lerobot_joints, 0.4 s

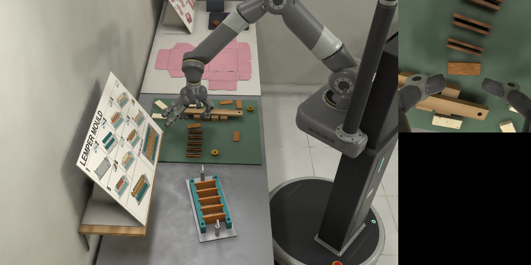R joints -18 43 23 97 -36 50 -18, 540 333 61, 1 2 -100, 57 82 2, 48, tips 0 -38 162, 30 120 161, 0 34 161, -30 123 159. Torso joints 710. Base. Camera -472 1307 1269, 52 -52 -68, -72 -70 -2
{"j1.pos": -17.6, "j2.pos": 43.4, "j3.pos": 22.8, "j4.pos": 96.5, "j5.pos": -35.6, "j6.pos": 50.5, "j7.pos": -17.6, "grip.pos": 32, "thumb_x.pos": 0.0, "thumb_y.pos": -37.8, "thumb_z.pos": 161.8, "index_x.pos": 30.3, "index_y.pos": 119.6, "index_z.pos": 161.5, "middle_x.pos": 0.0, "middle_y.pos": 33.8, "middle_z.pos": 160.8, "ring_x.pos": -30.3, "ring_y.pos": 122.6, "ring_z.pos": 158.9, "t1.pos": 709.7, "forward.pos": 0.0, "left.pos": 0.0, "turn_left.pos": 0.0}

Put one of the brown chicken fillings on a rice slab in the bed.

{"j1.pos": -18.7, "j2.pos": 46.8, "j3.pos": 21.4, "j4.pos": 96.0, "j5.pos": -35.9, "j6.pos": 47.3, "j7.pos": -15.3, "grip.pos": 35, "thumb_x.pos": 0.0, "thumb_y.pos": -39.8, "thumb_z.pos": 162.8, "index_x.pos": 30.3, "index_y.pos": 124.4, "index_z.pos": 157.2, "middle_x.pos": 0.0, "middle_y.pos": 37.9, "middle_z.pos": 165.2, "ring_x.pos": -30.3, "ring_y.pos": 125.7, "ring_z.pos": 155.8, "t1.pos": 709.7, "forward.pos": 0.1, "left.pos": 0.0, "turn_left.pos": 0.0}
